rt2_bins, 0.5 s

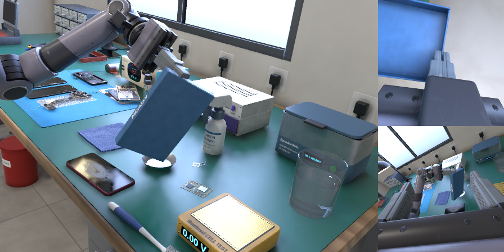R 363 65 463, 37 91 -18, 83 -41 -39, 94. L 487 413 231, 69 -61 -39, 50 1 86, 2. Camera 522 -239 416, -1 91 -41, 99 5 9

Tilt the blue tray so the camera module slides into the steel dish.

0 128 128 128 128 128 128 0 124 140 128 112 122 130 255
